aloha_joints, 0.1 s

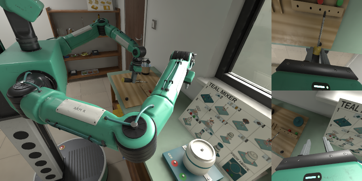R joints 93 47 -79 90 86 -70 10, 733 -242 264, 45 29 -84, 55 -84 0, 44. L joints 109 21 -114 92 117 -78 59, 567 63 154, -18 1 -98, -6 -100 0, 26. Torso joints 603. Base. Camera 275 -729 647, 30 76 -57, 94 -35 3
[1.906, 0.367, -1.986, 1.611, 2.048, -1.368, 1.034, 0.24, 1.622, 0.828, -1.387, 1.563, 1.508, -1.228, 0.171, 0.40, 0.603, 0.000, 0.000, 0.000]

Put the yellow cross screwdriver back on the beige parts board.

[1.905, 0.418, -2.003, 1.684, 1.968, -1.355, 0.832, 0.16, 1.661, 0.697, -1.445, 1.398, 1.471, -1.354, 0.326, 0.40, 0.603, 0.000, 0.000, 0.000]
